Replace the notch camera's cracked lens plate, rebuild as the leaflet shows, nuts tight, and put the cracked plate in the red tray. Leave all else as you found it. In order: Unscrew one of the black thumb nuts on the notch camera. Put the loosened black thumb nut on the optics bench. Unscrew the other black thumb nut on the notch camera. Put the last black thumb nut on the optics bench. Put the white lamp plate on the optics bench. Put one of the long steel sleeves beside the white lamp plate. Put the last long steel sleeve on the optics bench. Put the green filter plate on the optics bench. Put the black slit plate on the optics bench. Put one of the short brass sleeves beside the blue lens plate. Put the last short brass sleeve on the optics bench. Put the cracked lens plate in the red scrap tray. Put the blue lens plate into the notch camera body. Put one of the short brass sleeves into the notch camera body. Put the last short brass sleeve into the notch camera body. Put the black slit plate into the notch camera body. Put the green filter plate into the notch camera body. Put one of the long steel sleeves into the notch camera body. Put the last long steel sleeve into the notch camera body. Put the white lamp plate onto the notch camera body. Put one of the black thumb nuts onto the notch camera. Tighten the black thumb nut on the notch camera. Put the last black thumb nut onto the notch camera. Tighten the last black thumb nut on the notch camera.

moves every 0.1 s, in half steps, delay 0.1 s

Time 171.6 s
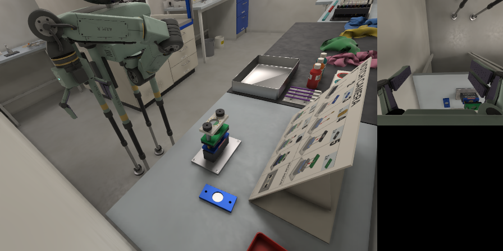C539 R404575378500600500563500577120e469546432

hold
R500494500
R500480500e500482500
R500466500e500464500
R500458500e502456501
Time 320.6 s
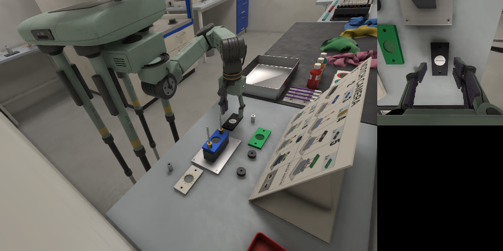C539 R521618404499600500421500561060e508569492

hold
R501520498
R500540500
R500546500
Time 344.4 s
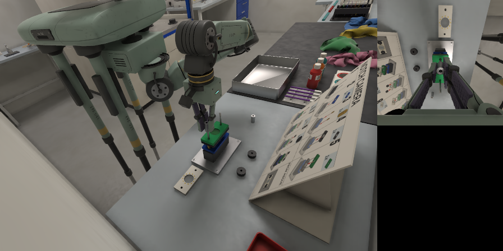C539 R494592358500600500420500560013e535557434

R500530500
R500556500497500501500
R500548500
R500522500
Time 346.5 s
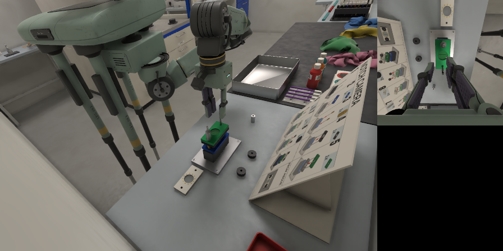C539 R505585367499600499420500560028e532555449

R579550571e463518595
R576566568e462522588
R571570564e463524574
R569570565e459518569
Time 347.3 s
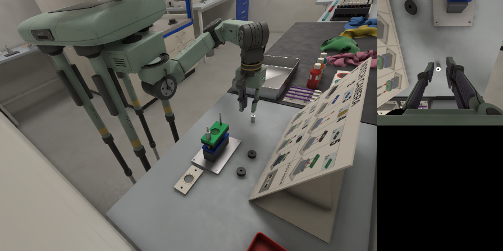C539 R536609396499600499421500561028e516565483

R517536516
R507520505
R502508501
hold
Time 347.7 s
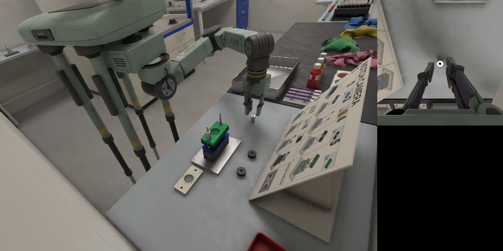C539 R541618401500600499421500561028e515571487

hold
R501516498
R501532498
R501540498
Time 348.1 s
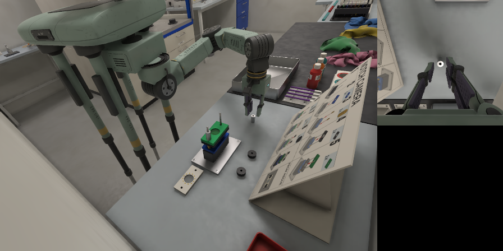C539 R541619401500600499421500561028e515571487

R500536500
R500524500
hold
hold
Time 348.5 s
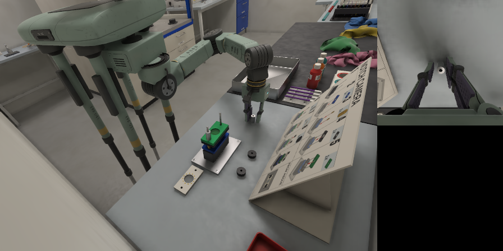C539 R541626401500600500421500561028e515575487

R500500500500500500482
hold
hold
hold
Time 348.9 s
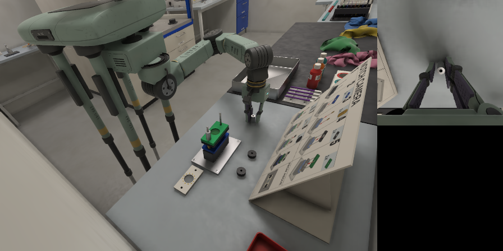C539 R541626401500600500421500561015e515575487

hold
hold
R500500500500500500495
hold
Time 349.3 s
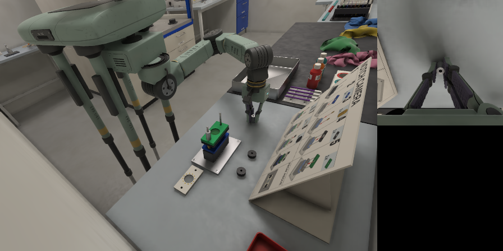C539 R541626401500600500421500561014e515575487

hold
hold
hold
R500488500
R497472497
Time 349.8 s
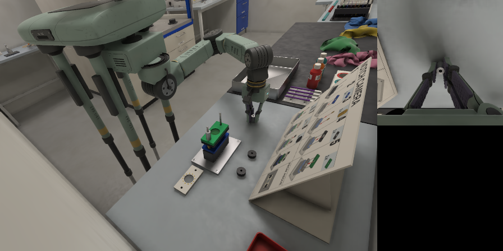C539 R541626401500600500421500561013e515575487

R477444482
R454422464
R434412449
R426414444502498501500
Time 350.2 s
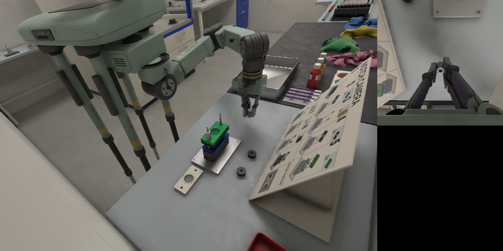C539 R535613396500600500421501561013e516568484

R423412440
R423414440
R425416441
R427422442
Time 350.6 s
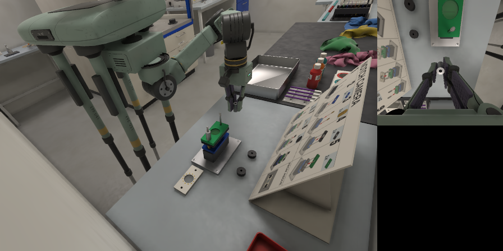C539 R518594383501600500420500560013e520554473

R438452451
R451482461e522494451
R472500478e526516468
R490508492
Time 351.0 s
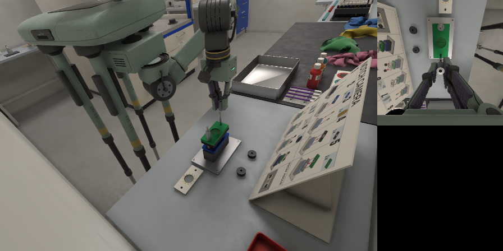C539 R506586373500600500420500561013e522545461

hold
R500502500
hold
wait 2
R502504501
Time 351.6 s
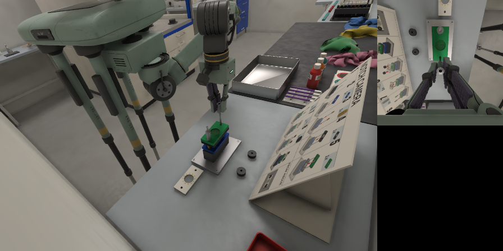C539 R506587373500600500420500560013e524546459

R503510499
R500512500
R498512499
R500512500
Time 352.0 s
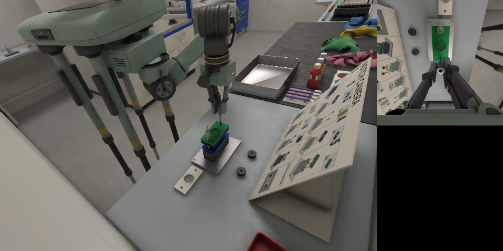C539 R506589373500600500420500560013e524547459

R500512500
R500512500
R500510500
hold
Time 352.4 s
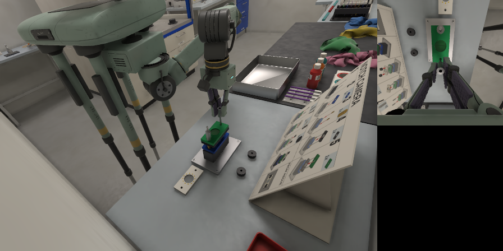C539 R506592373500600500420500560013e525548459

hold
R500500500
hold
R500504500
R500530500
R500552500
